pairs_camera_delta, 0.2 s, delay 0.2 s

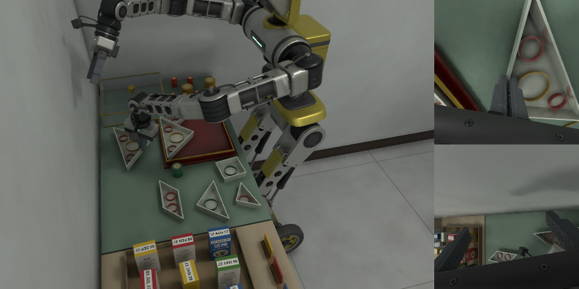R -369 -199 1087, -34 93 13, -39 -27 88, 110. L -275 8 1349, -11 69 71, -92 -34 18, 2. Base. Camera 1720, 0 -73 -68

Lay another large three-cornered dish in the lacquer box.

R: position x=+0 y=+0 z=+0 | L: position x=+27 y=-41 z=-31 rotation rx=-0.3 ry=-6.5 rz=-5.8 grip=-2 | base forward=+0 left=+0 turn_left=+0.0
